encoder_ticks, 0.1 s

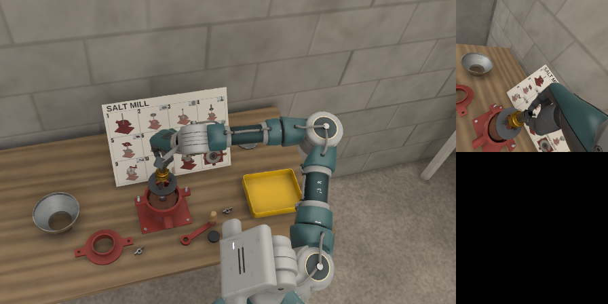R joints 112 48 -104 111 71 -66 61, 569 -106 1061, 3 1 -100, 99 14 3, 3, tips 15 34 124, 16 59 126, 7 45 63, -10 42 56, -22 42 51. Torso joints 676. Base. Camera -87 302 2153, 42 -43 -80, -61 -78 10
3326,2593,865,3313,2861,1300,2743,3,15,34,124,16,59,126,7,45,63,-10,42,56,-22,42,51,676,0,0,2048

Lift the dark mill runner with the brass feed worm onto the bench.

3356,2589,882,3297,2904,1277,2716,0,20,70,106,24,22,105,6,45,63,-10,42,57,-21,42,51,677,0,0,2048
